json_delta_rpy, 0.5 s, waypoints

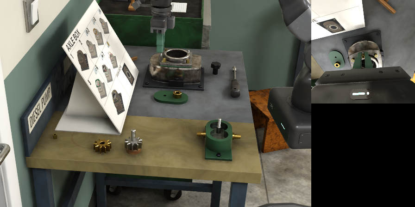R 527 -257 962, 0 0 -100, -29 -96 0, 9. Base. Camera 663 1307 1608, -7 -87 -48, -100 7 2

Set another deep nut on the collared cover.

{"arm": {"position": {"x": 0.4, "y": 0.1, "z": -12.3}, "grip": 0.00}, "base": {"forward": 0.0, "left": -0.1, "turn_left": 0.0}}
